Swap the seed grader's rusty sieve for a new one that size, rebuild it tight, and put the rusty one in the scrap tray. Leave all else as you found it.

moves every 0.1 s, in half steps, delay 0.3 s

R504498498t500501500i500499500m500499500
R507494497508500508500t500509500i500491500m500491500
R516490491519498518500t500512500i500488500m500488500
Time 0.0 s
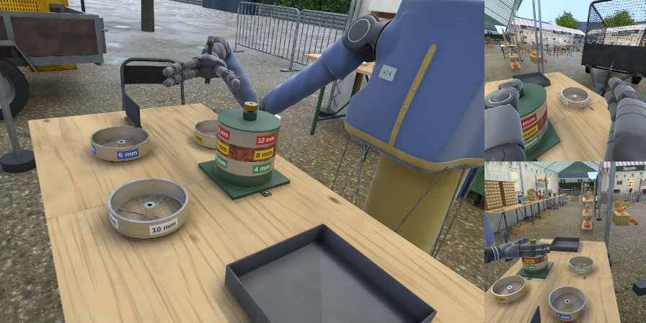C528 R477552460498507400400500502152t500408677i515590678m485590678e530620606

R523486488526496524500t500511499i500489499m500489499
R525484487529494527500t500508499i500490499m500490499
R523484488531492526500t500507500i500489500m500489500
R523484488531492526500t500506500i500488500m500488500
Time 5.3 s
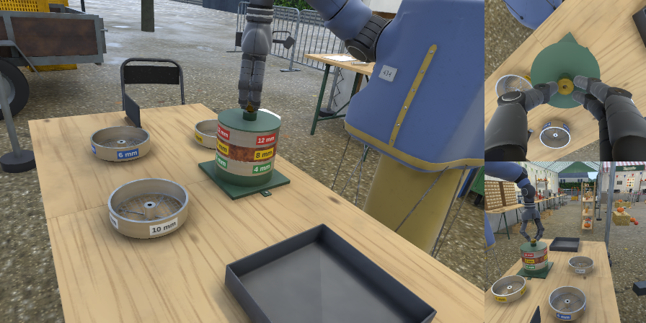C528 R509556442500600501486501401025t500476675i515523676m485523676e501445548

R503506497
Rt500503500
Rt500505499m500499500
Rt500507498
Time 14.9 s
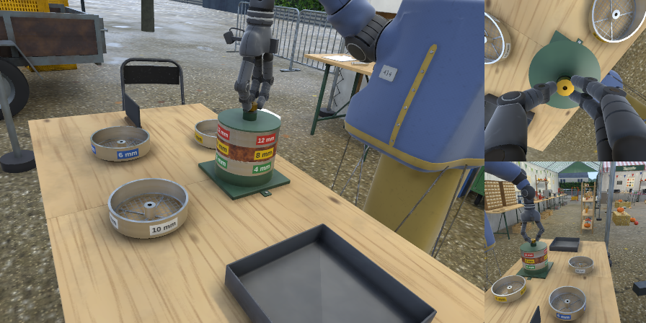C528 R510557442500600500530500595021t500474675i515519678m485517678e511431545

R500496496497404499500
R500496496498402501500
R500496496498402501500e521478493
R500496496497402499500
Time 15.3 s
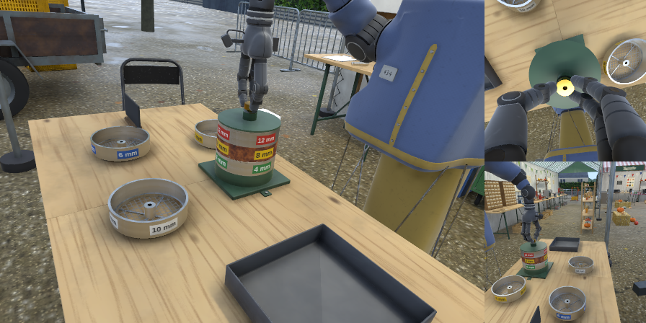C528 R510557442500600500468500595021t500474675i515519678m485517678e515428544

R500496496497402499500e524478494
R502496495497412499500t500515495i500487495m500487495
R502496495498428501500t500502500i500499500m500499500
R502496495498452501500t500499500i500501500m500501500
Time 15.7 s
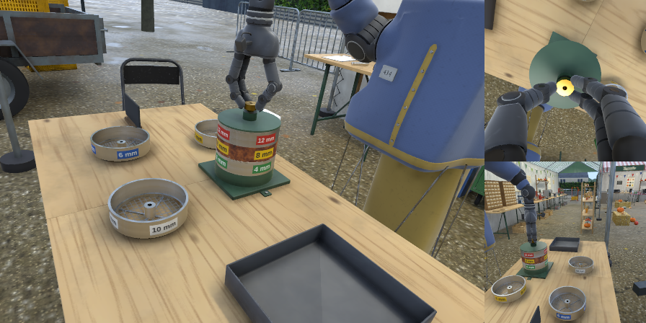C528 R509557442500600501413500549021t500474676i515518678m485517678e520423542

R505496496499478498500t500498500i500503500m500502500
Rt500497499i500504499m500503499
R504498498500500500500t500494500i500509500m500508500
Rt500494500m500511499
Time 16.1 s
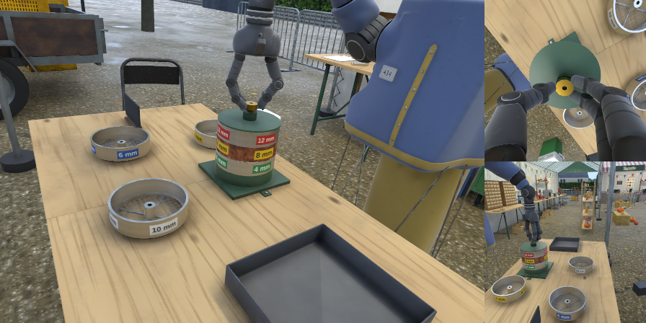C528 R509557442500600500400500497025t500472676i515520678m485519679e524419541

Rt500498501
R504498498500522500500t500502500m500504499e470526511
R502498499500562500500t500503500e451544519
R500500500500590500500i500501500m500499500
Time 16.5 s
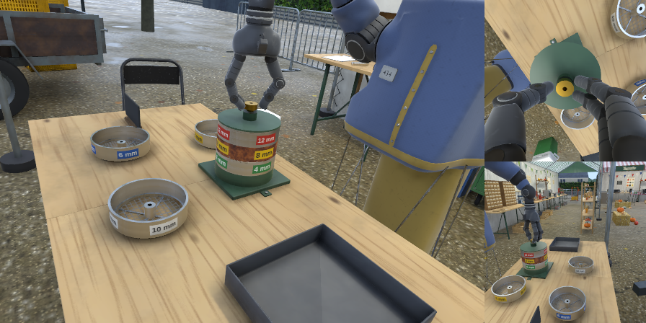C528 R509557441500600500400500494038t500467676i515527678m485527678e524419541

R502498499503598501500
R504496498503598501500
R504498498503598501500e476524506
R504498498500598500500
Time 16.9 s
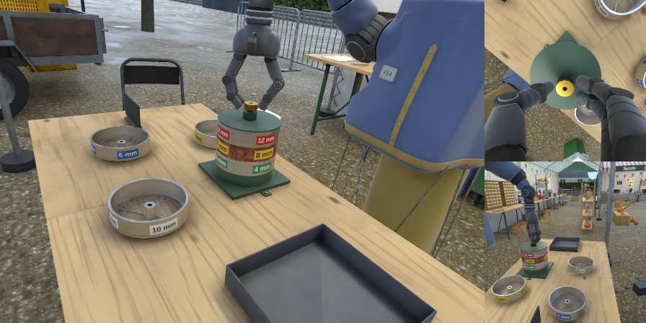C528 R509557441500600500406501533039t500468676i515529678m485531677e517425544

R504498498500598500500
R502498499503598501500e479524502
R502498499503596501500
R504498498503596501500e481522502
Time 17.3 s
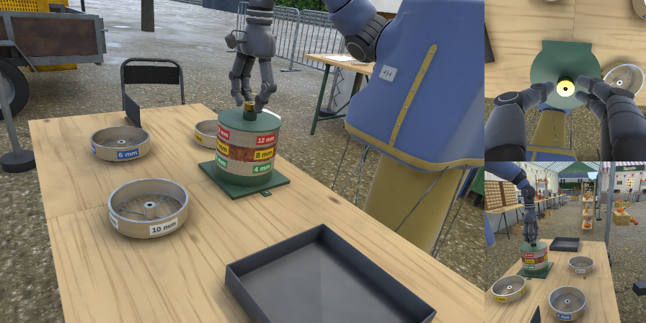C528 R510557441500600500453500588039t500469676i515530678m485530678e512430545

R502498499502598499500
R502498499502596499500e480524504
R502498499503592501500
R504496498501588502500e487516501
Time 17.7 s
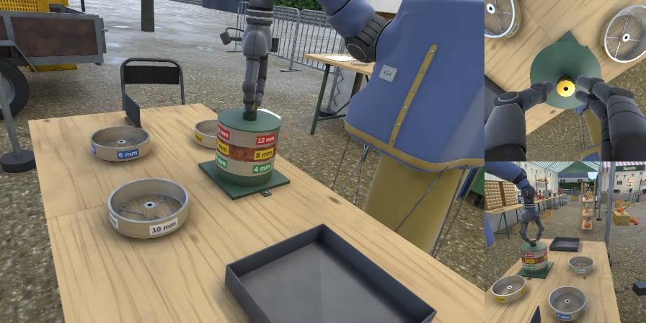C528 R509557441500600500525500597039t500469676i515530678m485530678e508435546

R504498500500590500500e496506502
R504498500502594499500
R504498498503596501500e487520499
R501498497503596501500
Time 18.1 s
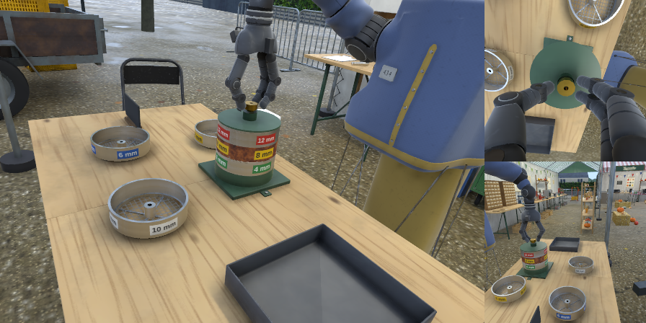C528 R509557441500600500582500558039t500469676i515530678m485530678e505439547

R502498499502598499500e484522503
R504498498500598500500
R503498501501598502500
R503498501503598501500e486522502
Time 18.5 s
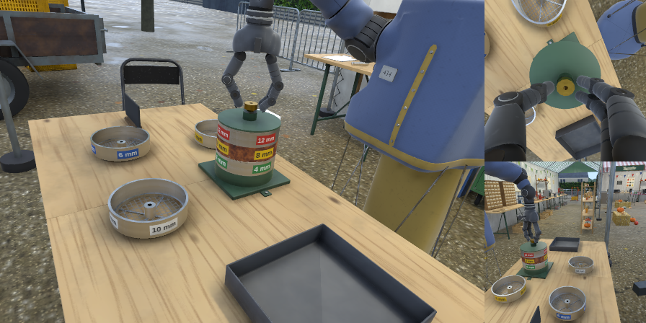C528 R509557441500600500599500490039t500469676i515530678m485530678e503442547

R502498499502598499500
R503496497502596499500e487520501
R502498499502596499500t500503500i500496500m500497500
R504498500501598502500t500504500i500495500m500496500e487520501
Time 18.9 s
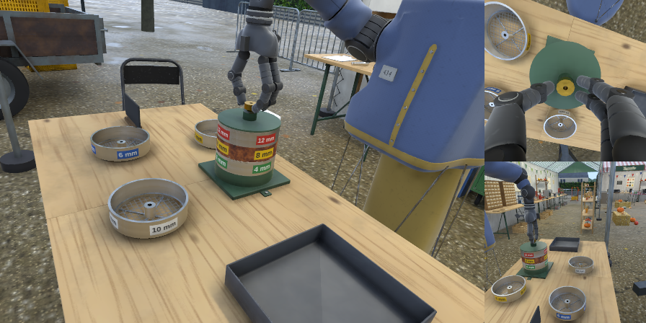C528 R509557442500600500559500419039t500469676i515530678m485530678e499448548

R504498500501598502500t500504500i500495500
R504498498502596499500t500504500i500495500m500496500e488520498
R503498497502594499500t500499500i500495500m500496500
R502498499502564499500i500495500
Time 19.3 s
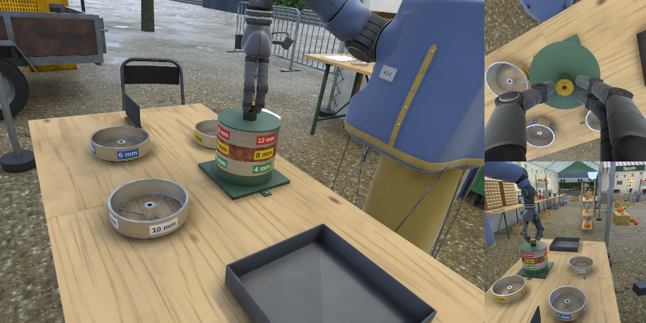C528 R509557441500600500498500400034t500471676i515527678m485528678e497451548

R504498498500526500500i500495500m500496501
Ri500499500m500496501
Rm500496500
R502498499500498500500i500501500m500494500
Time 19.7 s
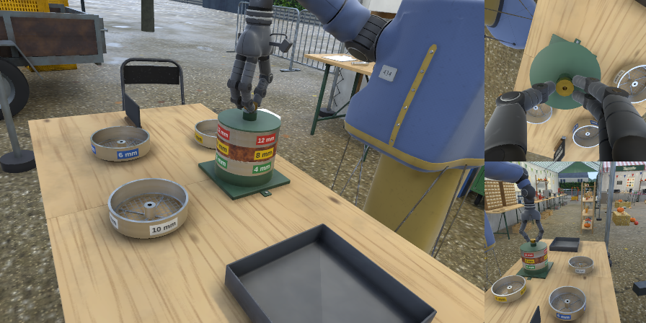C528 R509557442501600500440500420029t500471677i515522678m485524677e495454548

R502498499500468500500t500503499i500497499m500497499e504494500
R502498499498428501500t500513496i500489496m500490496
R504496500498406501500t500519494i500485495m500487495e509484500
R504496500500404500500t500520492i500485494m500486494
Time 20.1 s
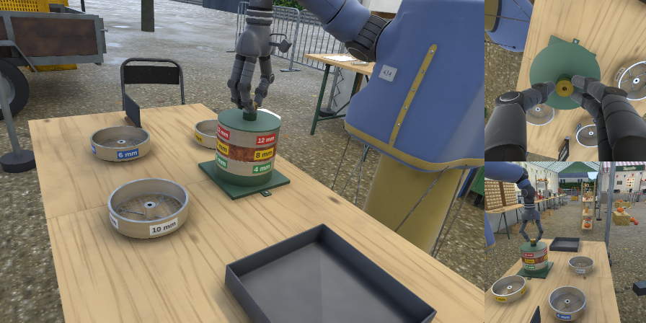C528 R509557441500600500438500421028t500470677i515521678m485520678e495454548

R504496498500404500500t500523491i500482493m500482493e508484499
R502496499498402501500t500526489i500480491m500480491
R502496499498404501500t500527488i500479491m500479491e512484502
R502496499498402501500t500526489
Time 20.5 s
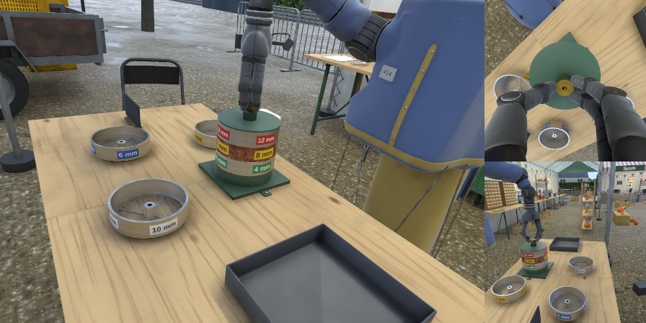C528 R509557441500600500496500400022t500473676i515518677m485518678e497451548

R502496499498402501500e511482500
R502494499500404500500
R502496499500404500500e512482497
R502496499498404501500
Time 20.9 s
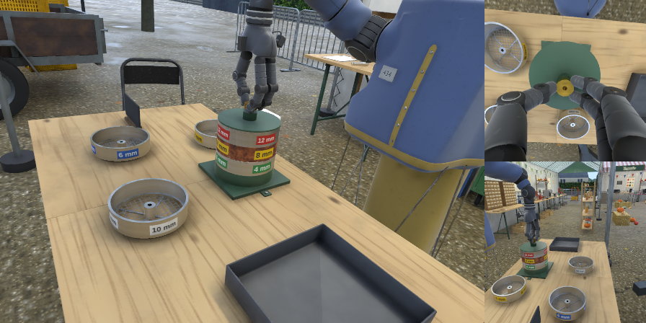C528 R509557441500600500564500423021t500474675i515518677m485518677e500447548

R502494499498402501500e513480501
R500496500498402501500
R501496497498404501500e514480498
R501494497498402501500
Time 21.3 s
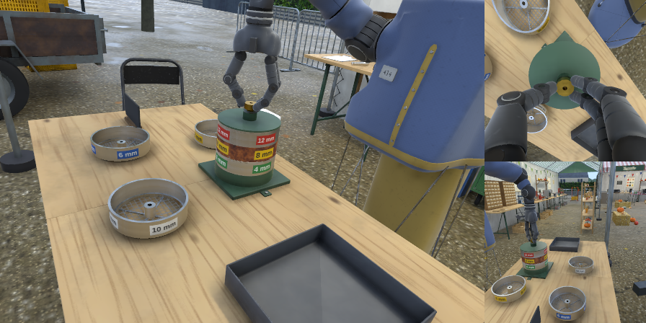C528 R510557441500600500599500485021t500474675i515518677m485518677e503443547

R501494497498404501500
R499496498498402501500e516480497
R499496498498402501500
R501494497498402501500e518478497
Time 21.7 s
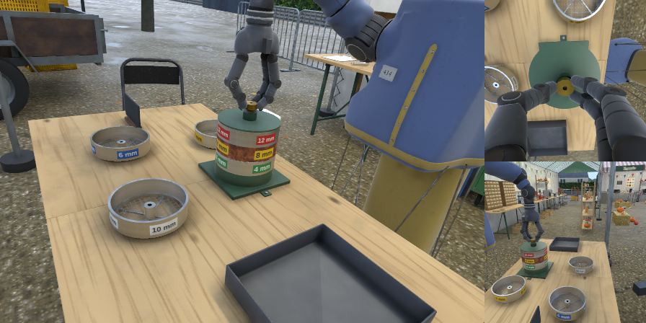C528 R510557442500600500584500555021t500475675i515519677m485518678e506438547

R501494497497404499500
R501496497498404501500e518480497
R501496497498404501500
R500494496498404501500e519478494
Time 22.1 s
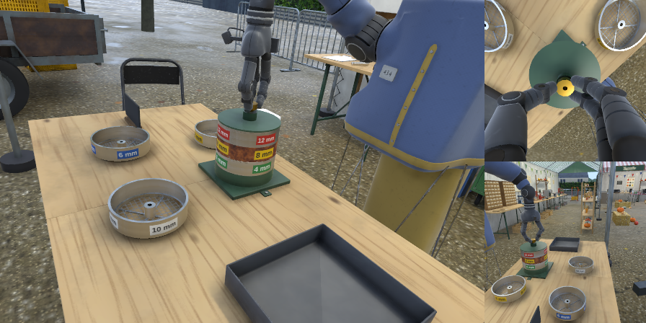C528 R510557442500600500516500599021t500475675i515519677m485518678e511432546

R500494496497402499500
R501496497497404499500e520480496
R501496497497402499500
R503494497498402501500
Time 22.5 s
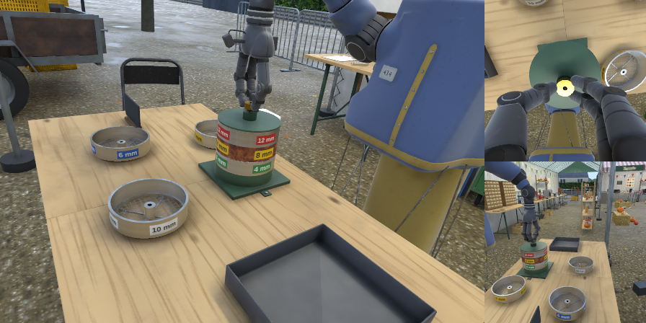C528 R509557442500600500454499589021t500475675i515519677m485518678e515428544

R503494497498408501500t500517494i500486495m500486495e520480491
R503496497497424499500t500504499i500496499m500496499
R503496497499448498500t500499500i500501500m500501500
R503496497500474500500t500498500i500502500m500502500
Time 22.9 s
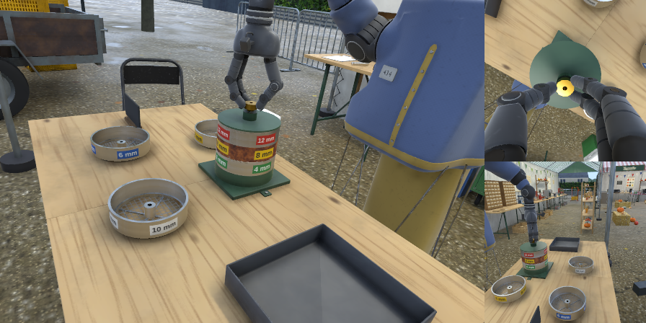C528 R509557442500600500407500536021t500474675i515518677m485518678e519423543

R503496497500492500500t500497500i500503500m500503500
Rt500495500i500507500m500506500
Rt500494500i500508500m500510499
Rt500497500i500507500m500508500
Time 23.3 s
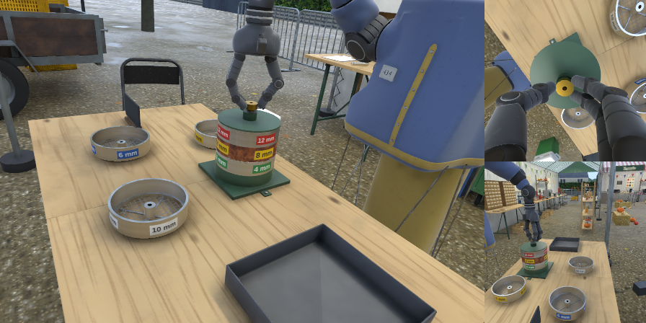C528 R509557441500600500400500495027t500471676i515521678m485521678e522420541

R504498498500516500500t500501500
R504498498500554500500m500501500e487514506
R502498499501586502500
R503498501503596501500
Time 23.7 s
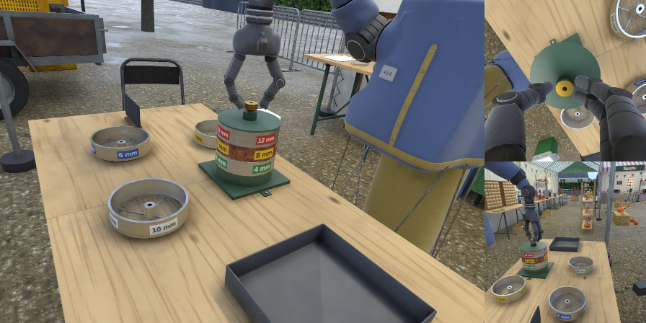C528 R509557441500600500400500495040t500466676i515528678m485529678e522420541

R504498500502598499500
R502498499500596500500e475524507
R502498499501598502500
R504498498503598501500
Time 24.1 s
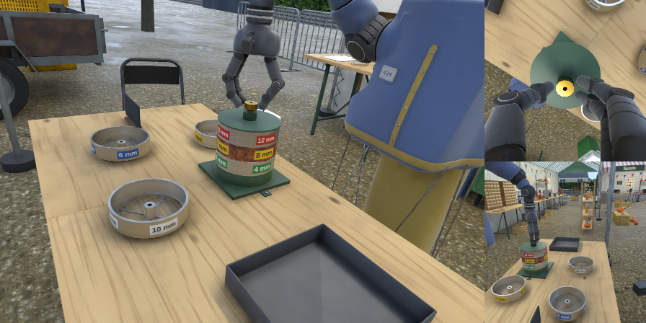C528 R509557442500600500412500547039t500468676i515530678m485530678e519424543

R504498498502596499500e477528503
R502498499502598499500
R502496499501598502500
R504498498501598502500e479524502
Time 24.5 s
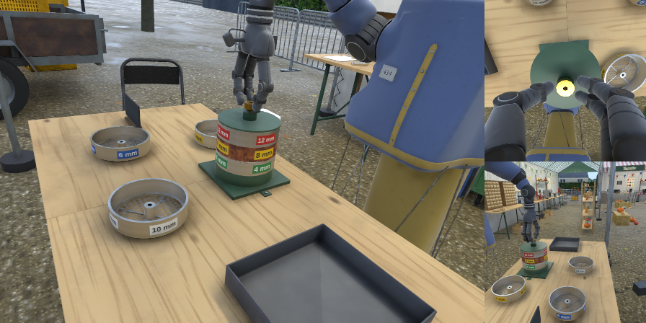C528 R509557442500600500466500594039t500468676i515530678m485530678e513429545

R504500498502596499500
R504498498502596499500e481524502
R502498499503598501500
R502496499503598501500e483522501
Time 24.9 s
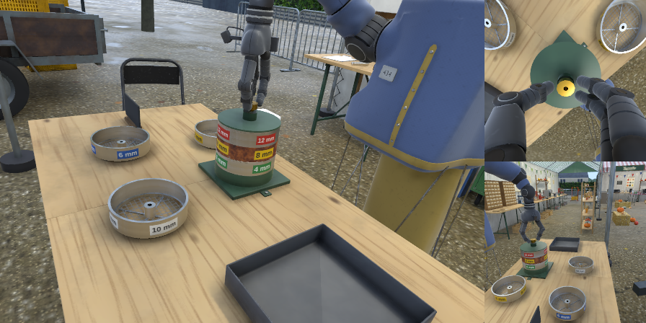C528 R509557442500600500539500592039t500468676i515530678m485530678e509434547

R504498498502598499500
R504498498500596500500e482524503
R502498499503596501500
R504498498503598501500
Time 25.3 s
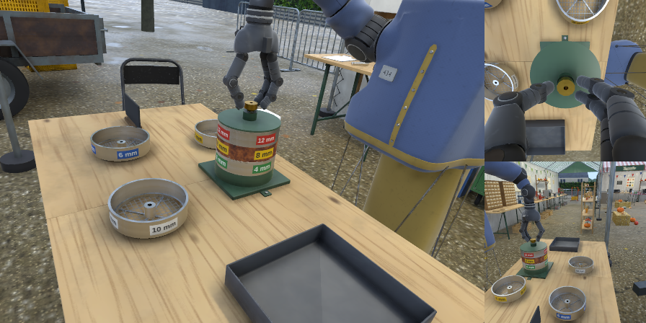C528 R509557442500600500594500533039t500468676i515530678m485530678e504440547

R504500498502598499500e484524503
R503498501500598500500
R503496501503596501500e486520504
R502498499503598501500
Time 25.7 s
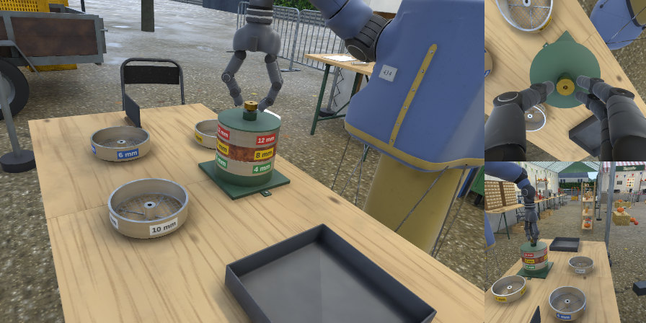C528 R509557441500600500595500470039t500468676i515530678m485530678e502444547

R503498497502598499500e487520499
R504498498502598499500t500504500i500496500m500496500
R504498500501598502500
R503498501501598502500t500504500i500496500m500496500e488522503
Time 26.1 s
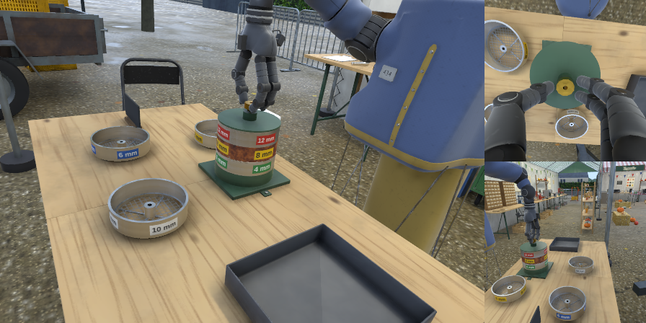C528 R509557441500600500550500414039t500468676i515530678m485530678e499448548

R502498499502596499500t500504500i500496500m500496500
R504498498502592499500t500499500i500496500m500496500e489518500
R504498498500562500500i500496500m500496500
Rt500498500i500496500m500496500
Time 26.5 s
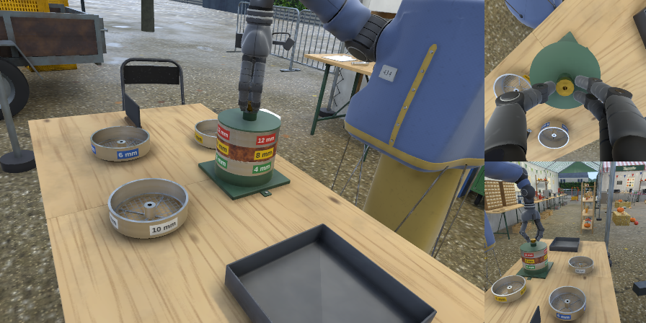C528 R509557442500600500470500405032t500472676i515526678m485526678e496453548

Ri500496500m500496500
Ri500496500m500496500
R502498499500496500500i500499500m500501500
R502498499500464500500t500510498i500494498m500494498
